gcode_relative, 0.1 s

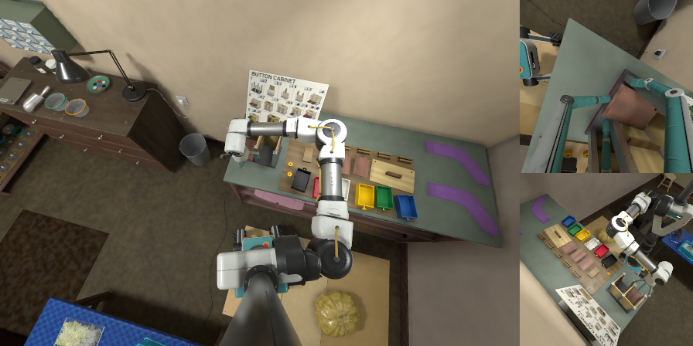R 539 31 66, 20 -8 -98, 90 -38 21, 69, tips 0 3 195, 51 30 200, -52 30 199. Base. Camera 98 -8 1030, 35 -3 -94, -9 -100 0

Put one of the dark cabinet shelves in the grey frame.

G91 G1 X0.0 Y0.0 Z0.0 A0.0 B0.0 C0.0 S77.2
M100 (thumb) 0.0 1.4 0.0
M100 (index) -4.4 -3.0 0.9
M100 (middle) 5.4 -3.0 1.0
